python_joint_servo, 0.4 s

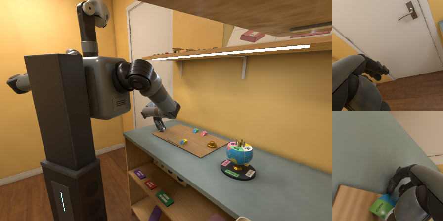R joints 46 18 -66 72 21 -71 22, 614 -45 16, -1 -52 -86, 80 51 -32, 32, tips 17 12 124, 27 77 109, 6 44 75, -14 68 121. L joints -30 75 55 131 84 -82 23, 417 444 397, 0 -1 -100, -100 -1 0, 96, tips 17 13 122, 29 -106 123, 6 -107 125, -18 -107 121. Torso joints 739. Base. Camera -484 -598 495, 88 41 -25, 42 -91 -1
right.servo_j([0.809, 0.321, -1.148, 1.256, 0.375, -1.240, 0.385])
right.gripper.move(0.032)
right.move_thumb(0.017, 0.012, 0.124)
right.move_index(0.027, 0.077, 0.109)
right.move_middle(0.006, 0.044, 0.075)
right.move_ring(-0.014, 0.068, 0.121)
left.servo_j([-0.530, 1.304, 0.962, 2.291, 1.471, -1.440, 0.399])
left.gripper.move(0.096)
left.move_thumb(0.017, 0.013, 0.122)
left.move_index(0.029, -0.106, 0.123)
left.move_middle(0.006, -0.107, 0.125)
left.move_ring(-0.018, -0.107, 0.121)
torso.move(0.739)
base.move(0.000, 0.000, 0.000)

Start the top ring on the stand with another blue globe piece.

right.servo_j([0.808, 0.326, -1.145, 1.267, 0.375, -1.248, 0.385])
right.move_thumb(0.017, 0.012, 0.123)
